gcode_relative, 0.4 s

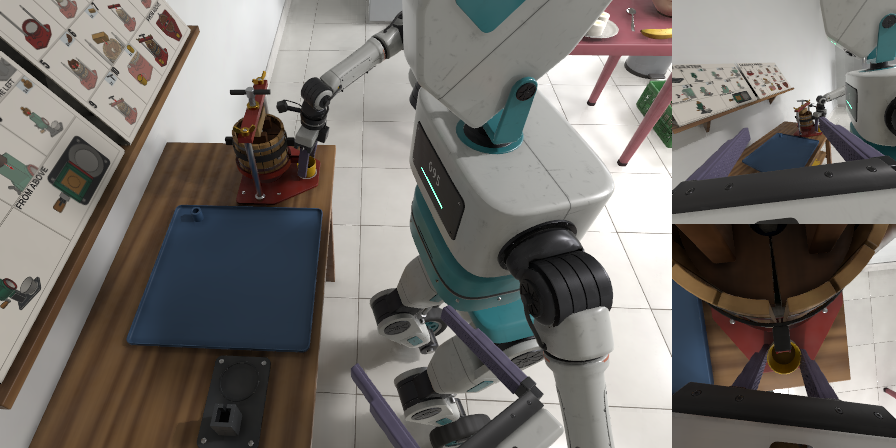R 310 -464 35, 16 -10 -98, -51 -86 0, 54. L 290 280 416, 35 -93 -7, -94 -35 -3, 128. Base. Camera 410 475 918, -12 -62 -78, -98 22 -2

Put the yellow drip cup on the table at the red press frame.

T1 G91 G1 X0.2 Y0.1 Z-0.6 A0.0 B0.0 C0.0 S66.8
